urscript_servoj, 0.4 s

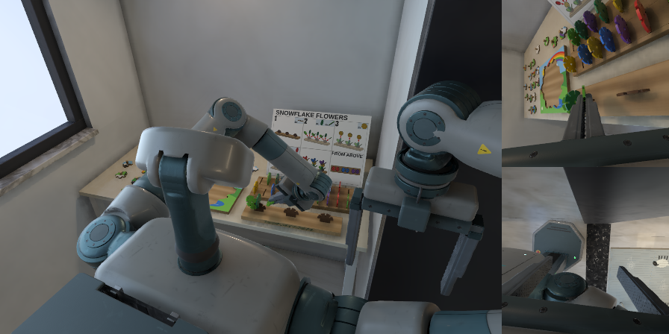R joints 6 123 59 139 -20 96 -109, 185 -278 421, 0 0 -100, 0 -100 0, 128. L joints 108 -1 -132 93 -95 93 87, 650 134 93, 32 70 -64, 11 -70 -70, 3. Torso joints 608. Base. Camera -216 -247 845, 74 40 -54, 44 -89 -5
servoj([0.1033, 2.1394, 1.0248, 2.4304, -0.3567, 1.6677, -1.9100]) # right
rq_move(0) # right
servoj([1.8784, -0.0158, -2.2989, 1.6169, -1.6662, 1.6246, 1.5197]) # left
rq_move(248) # left
set_torso([0.608])
set_base([0.000, 0.000, 0.0000])

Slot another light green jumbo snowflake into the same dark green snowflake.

servoj([0.1030, 2.1404, 1.0250, 2.4301, -0.3566, 1.6671, -1.9102]) # right
servoj([1.8723, -0.0044, -2.3081, 1.6264, -1.6781, 1.6161, 1.5256]) # left
rq_move(254) # left
set_base([0.000, 0.000, -0.0004])
